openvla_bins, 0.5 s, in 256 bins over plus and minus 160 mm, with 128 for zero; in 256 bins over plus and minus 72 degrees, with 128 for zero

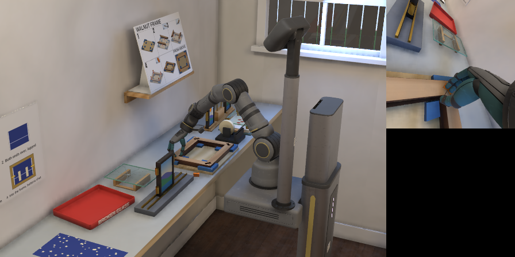R -71 117 2585, 4 92 38, -93 17 -33, 18, tips 13 23 105, 18 54 105, 4 54 105. Base. Camera 1102, 0 -93 -37

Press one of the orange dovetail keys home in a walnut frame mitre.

129 132 129 128 128 128 72 128 128 128 128 131 129 128 130 129 128 128 128
